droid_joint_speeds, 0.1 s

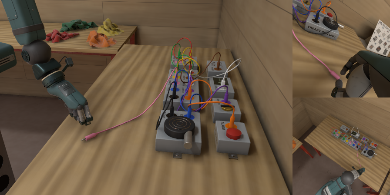R joints 105 32 133 -23 13, -33 -449 45, 13 -6 -99, -43 -90 0, 7, tips 18 31 107, 18 63 108, 6 43 75. Torso joints 681. Base. Camera -618 -833 481, 85 27 -46, 30 -95 0

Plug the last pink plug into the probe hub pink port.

[0.00, 0.00, 0.00, 0.00, 0.00, 0.92, 0.000, 0.000, 0.000, 0.000, 0.000, 0.000, 0.000, 0.000, 0.000, 0.000, 0.000, 0.000, 0.00]
